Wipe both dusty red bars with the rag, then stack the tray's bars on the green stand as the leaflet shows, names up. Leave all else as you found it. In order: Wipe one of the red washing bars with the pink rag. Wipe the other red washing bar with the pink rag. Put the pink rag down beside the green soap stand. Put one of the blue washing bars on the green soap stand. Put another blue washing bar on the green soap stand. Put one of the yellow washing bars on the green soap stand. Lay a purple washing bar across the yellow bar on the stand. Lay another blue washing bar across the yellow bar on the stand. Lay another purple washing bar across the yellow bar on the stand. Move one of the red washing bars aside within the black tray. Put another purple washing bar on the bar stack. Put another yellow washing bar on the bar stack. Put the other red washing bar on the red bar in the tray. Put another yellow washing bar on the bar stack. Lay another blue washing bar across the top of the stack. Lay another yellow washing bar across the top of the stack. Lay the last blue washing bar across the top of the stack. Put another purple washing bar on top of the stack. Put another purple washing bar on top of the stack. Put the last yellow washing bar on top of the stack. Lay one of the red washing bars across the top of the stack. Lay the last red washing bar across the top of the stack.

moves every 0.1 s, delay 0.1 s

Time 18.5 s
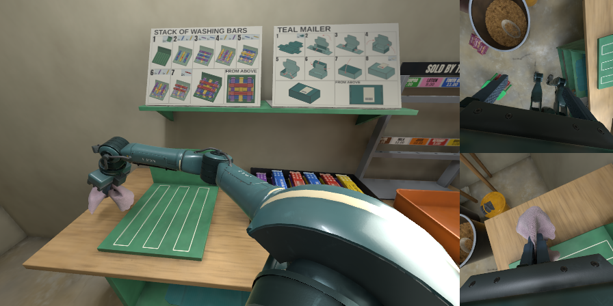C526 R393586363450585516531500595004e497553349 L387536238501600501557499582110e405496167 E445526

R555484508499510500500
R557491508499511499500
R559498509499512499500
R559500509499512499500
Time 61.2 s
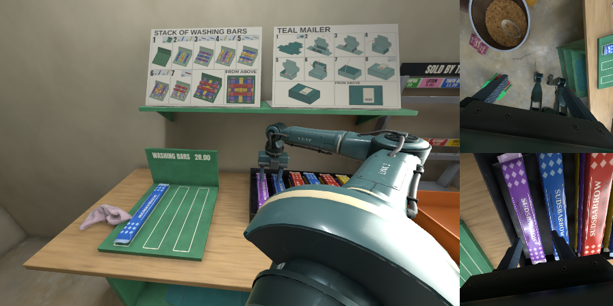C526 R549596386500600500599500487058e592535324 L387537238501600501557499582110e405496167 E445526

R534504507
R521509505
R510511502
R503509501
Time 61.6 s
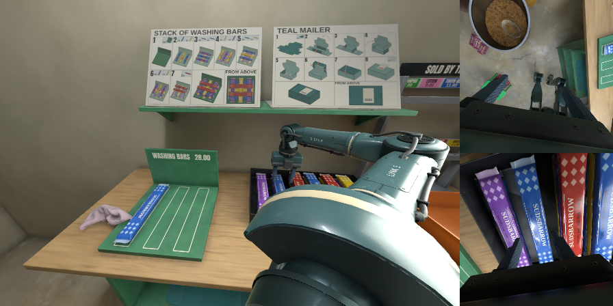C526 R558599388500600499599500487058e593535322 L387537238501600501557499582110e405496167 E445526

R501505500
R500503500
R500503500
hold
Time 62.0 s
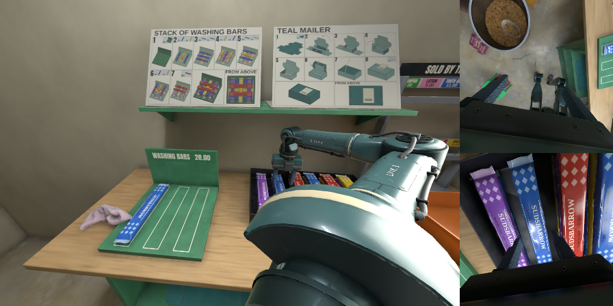C526 R559601388500600500599500487058e593535322 L387537238501600501557499582110e405496167 E445526

hold
hold
R500506499
R500514498
R500525498
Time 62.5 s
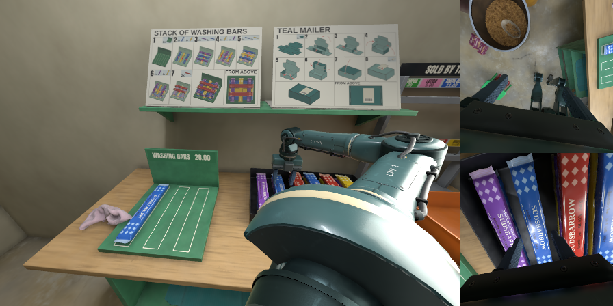C526 R559602388500600500599500487058e593535322 L387537238501600501557499582110e405496167 E445526

R501532498501500500500
R501530499
R501522500
R500512500
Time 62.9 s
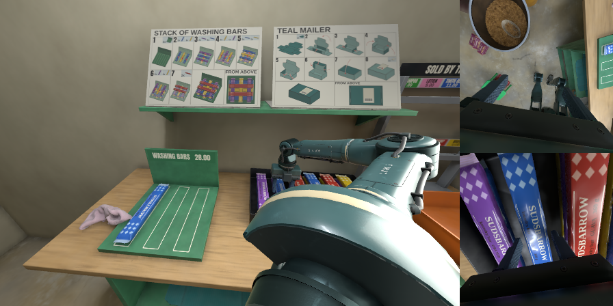C526 R559614387500600501599500487058e592535324 L387537238501600501557499582110e405496167 E445526

hold
hold
hold
R500499500500500500460
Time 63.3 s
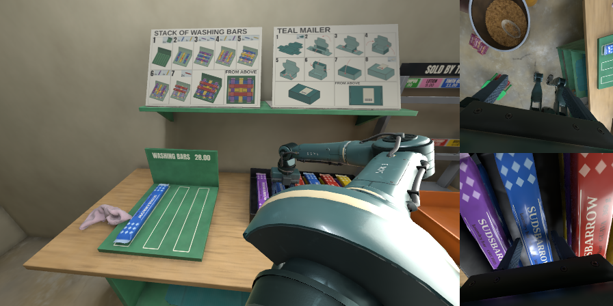C526 R559616387500600501599500487058e592535324 L387537238501600501557499582110e405496167 E445526

R500500500500500500460
R500500500500500500460
R500500500500500500460
R500500500500500500490
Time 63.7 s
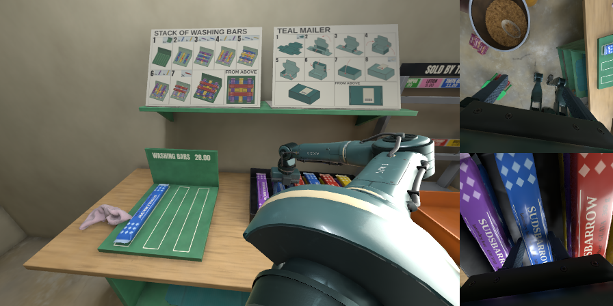C526 R559616387500600501599500487046e592535324 L387537238501600501557499582110e405496167 E445526

R500500500500500500490
R500497500500500500490e501502499
R500490500e502503498
R500479501
R500466501
R494461498
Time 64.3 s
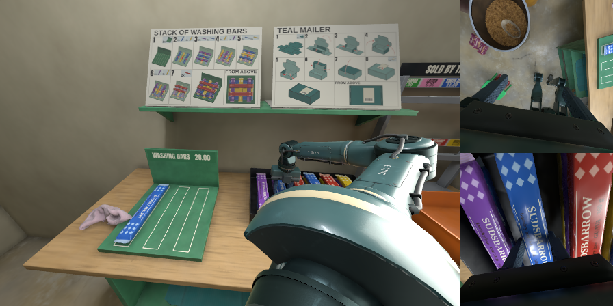C526 R559611387500600501599500487046e593535322 L387537238500600501557499582110e405496167 E445526

R484465494
R470477488
R457489483e495504508
R448498480499499501500
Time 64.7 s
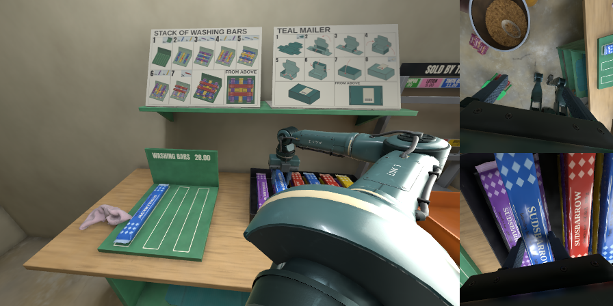C526 R551599384500600501599500487046e593535323 L387537238500600501557499582110e405496167 E445526

R444503479
R445506479
R445507479
R446506478499499501500
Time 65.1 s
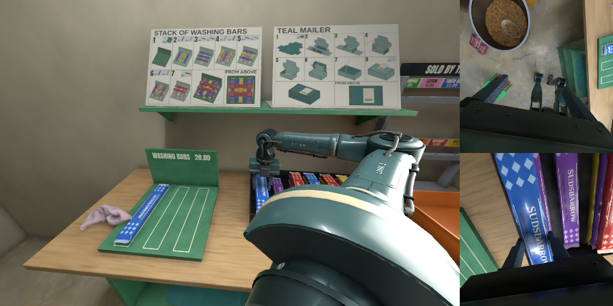C526 R528600376500600500599500488046e586537331 L387537238500600501557499582110e405496167 E445526

R446506478
R446506479
R445506481500499500500
R445505483
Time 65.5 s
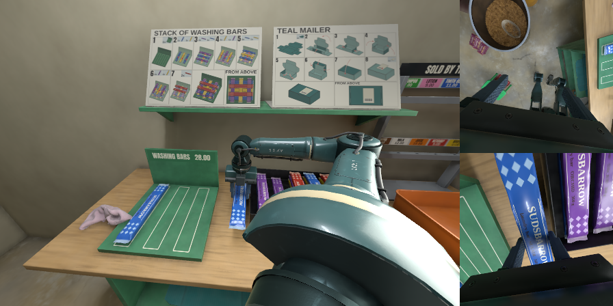C526 R506603367500600500599500488046e574542342 L387537238500600501557499582110e405496167 E445526

R444505485500499501500
R444504490500499501500
R445503497e448514520
R450502504500499500500e452510515
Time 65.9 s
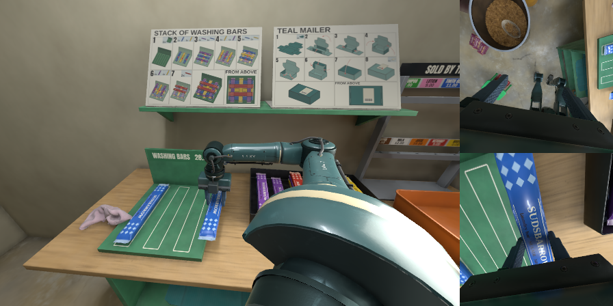C526 R482606362500600500599500490046e554549352 L387537238500600501557499582110e405496167 E445526

R459505508e459508510
R471509507
R485512504
R495511501
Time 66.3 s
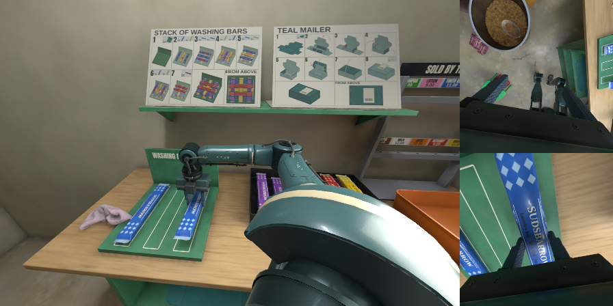C526 R467608365500600500600500490046e541552355 L387537238501600501557499582110e405496167 E445526

R500507500
R500503500
hold
hold
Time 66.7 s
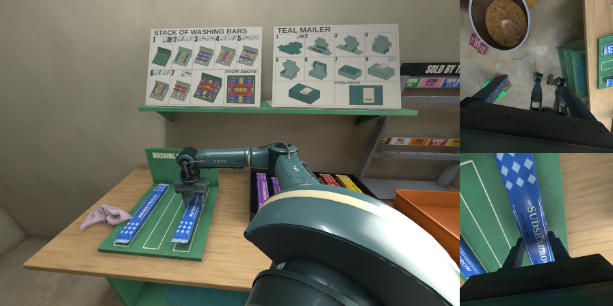C526 R466612365500600500600500490046e541553355 L387537238501600501557499582110e405496167 E445526

hold
R501503499
R501508498500499500500
R501512498
R500513498
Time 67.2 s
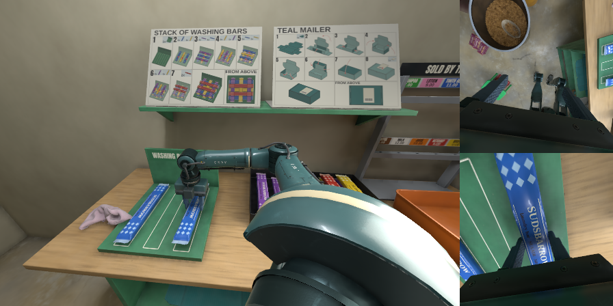C526 R467614364500600500600500491046e541554355 L387537238501600501557499582110e405496167 E445526

R500509499500500501500
R500506500500500501512
hold
hold
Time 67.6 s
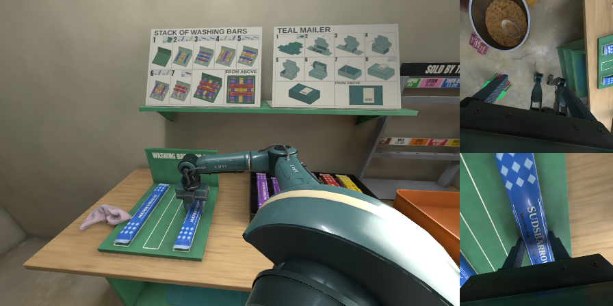C526 R466618364499600501600501491053e541555355 L387537238500600501557499582110e405496167 E445526

hold
hold
R501494500
R501486500
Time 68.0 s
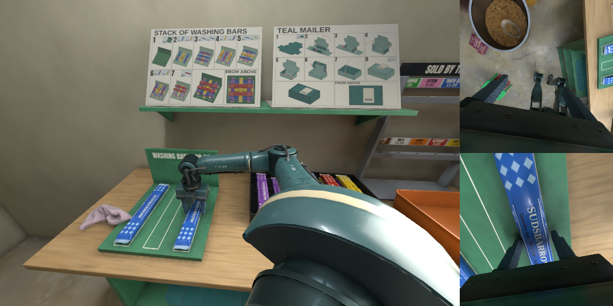C526 R467617364499600500600501491058e542555355 L387537238501600501557499582110e405496167 E445526

R505477500
R513473501
R530476503
R545483503
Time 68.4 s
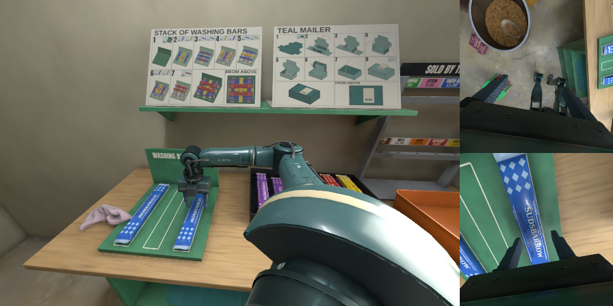C526 R473607365499600500600501491058e548551354 L387537238501600501557499582110e405496167 E445526

R555490504
R557494504500501499500
R558495505
R559495505
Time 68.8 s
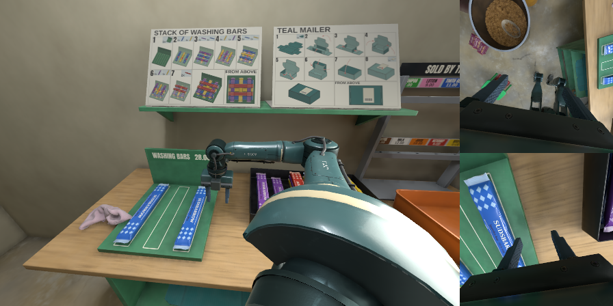C526 R496604366499600500600501490058e569545346 L387537238501600501557499582110e405496167 E445526

R559496505500501500500
R558497505
R558496505e536487465
R558496505500501499500e531489465
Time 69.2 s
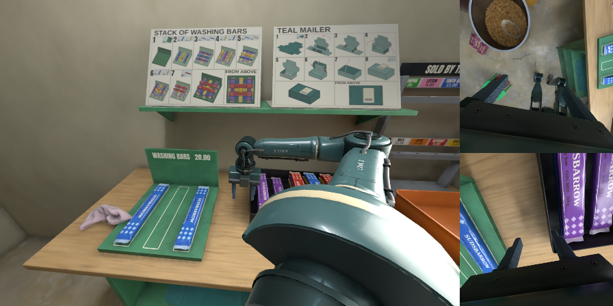C526 R520603368499600500599501490058e586537332 L387537238501600501557499582110e405496167 E445526

R558496505
R559497506500501499500
R558496506
R559496505500501500500e516493469
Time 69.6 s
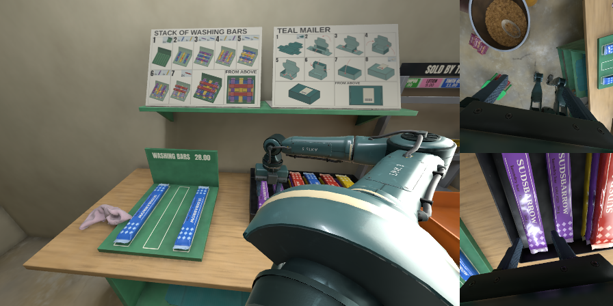C526 R544601371499600500599501488058e596532317 L387537238501600501557499582110e405496167 E445526

R559496505500501500500e515496469
R559496505500501499500e512498473
R558496505500501499500e509498477
R558496505500501499500e507499481
